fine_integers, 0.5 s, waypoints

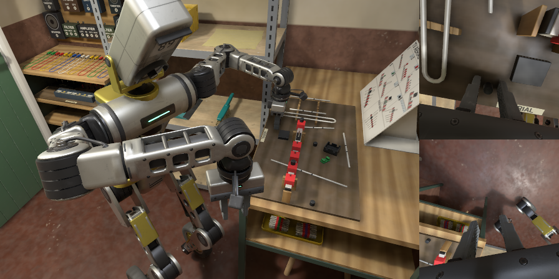R 455 -50 1010, 0 0 -100, -54 -84 0, 35. L 189 491 844, 0 0 -100, 45 -89 0, 29. Base. Camera 743 -359 1547, -60 52 -61, 68 73 -5
45519,-5008,101023,-30154,8800,-8,3467,18871,49136,84388,30546,7271,-31,2861,0,0,0

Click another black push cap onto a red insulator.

45514,-4993,101059,-30151,8793,-11,3467,18873,49130,84413,30545,7268,-25,0,0,2,2
